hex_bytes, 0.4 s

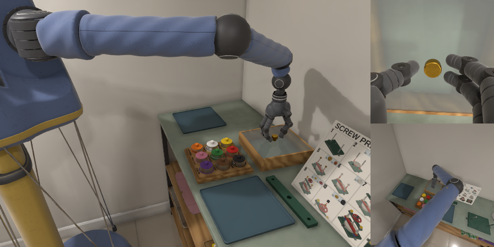R 379 658 1059, 0 100 0, -98 0 -22, 40, tips 0 -32 177, 15 31 178, -15 30 178. Camera 749, -3 47 88, 100 6 0

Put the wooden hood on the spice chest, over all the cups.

7F97FD81F800800800C6D8008358038007D08018007BB7FF
